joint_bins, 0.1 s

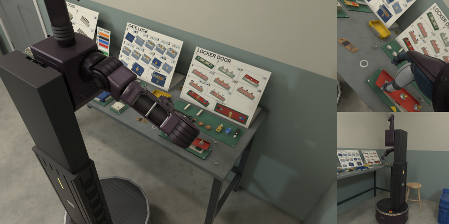R joints 5 69 -50 131 14 -52 59, 328 -210 890, -5 1 -100, 97 22 -5, 65, tips 13 2 105, 20 78 106, 5 81 105, -8 34 55, -18 32 50. Torso joints 781. Base. Camera -411 -749 1803, 59 43 -68, 58 -81 0

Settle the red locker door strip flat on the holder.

130 138 129 119 144 140 123 209 128 126 128 128 129 128 128 128 128 128 128 129 128 128 128 128 128 128 128
